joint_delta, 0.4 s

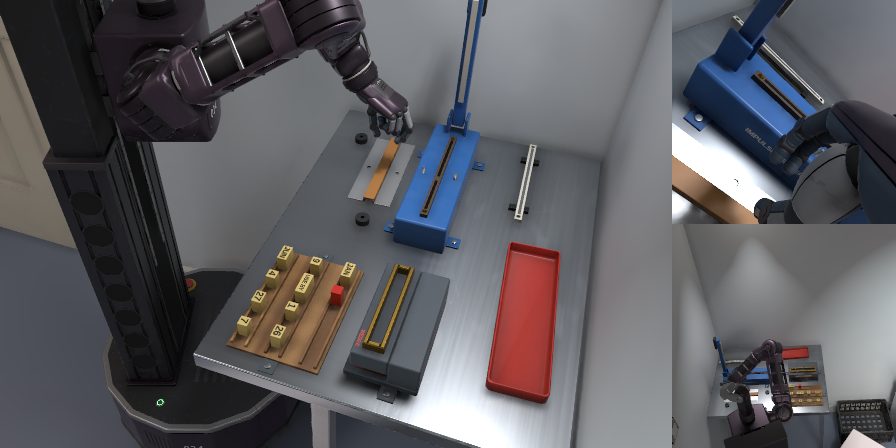R joints 127 14 -126 124 75 -71 129, 441 -22 93, 0 0 -100, 94 -33 0, 28, tips 13 19 104, 20 60 105, 5 60 105, -8 34 54, -18 33 49. Torso joints 562. Base. Camera 350 -996 778, 0 73 -68, 100 1 0

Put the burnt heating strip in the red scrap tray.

R517601461417507548321487t501507500i499496500m500495500r500500500l500500501 B500500500
